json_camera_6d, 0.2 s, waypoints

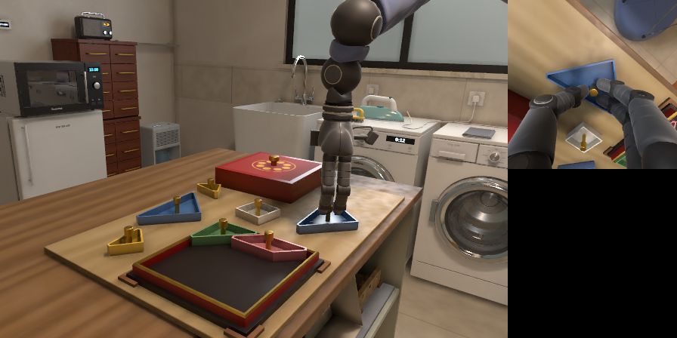R 160 70 829, -3 96 28, -3 28 -96, 12, tips 0 -17 177, 15 17 178, -15 18 178. Camera 352, 3 -96 -28
{"arm": {"position": [0.160, 0.070, 0.829], "rotation": [0.999, 0.039, -0.025, -0.035, 0.276, -0.961], "gripper": 0.012, "thumb": [0.000, -0.017, 0.177], "index": [0.015, 0.017, 0.178], "middle": [-0.015, 0.018, 0.178]}}

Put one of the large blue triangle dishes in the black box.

{"arm": {"position": [0.160, 0.070, 0.829], "rotation": [0.999, 0.039, -0.025, -0.034, 0.276, -0.961], "gripper": 0.004, "thumb": [0.000, -0.012, 0.177], "index": [0.015, 0.012, 0.178], "middle": [-0.015, 0.012, 0.178]}}
